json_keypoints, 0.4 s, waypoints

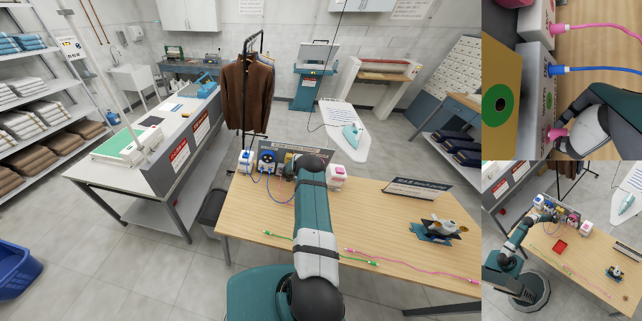R 756 -175 885, 84 23 -49, -32 -52 -79, 2, tips 5 34 123, 16 57 126, 7 45 62. Base. Camera 22 167 1726, 72 -5 -69, -7 -100 0
{"arm": {"points": [654.9, -202.0, 944.2, 759.4, -169.0, 894.0, 752.2, -180.5, 876.5], "thumb": [4.8, 34.1, 122.6], "index": [15.9, 57.1, 125.6], "middle": [6.9, 45.3, 62.3]}, "base": [0.0, 0.0, 0.000]}

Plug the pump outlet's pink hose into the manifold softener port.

{"arm": {"points": [652.3, -199.3, 941.3, 759.5, -165.2, 897.0, 750.2, -180.9, 872.7], "thumb": [5.8, 28.3, 122.5], "index": [15.2, 64.6, 125.0], "middle": [6.8, 45.4, 63.0]}, "base": [-0.1, 0.0, 0.000]}
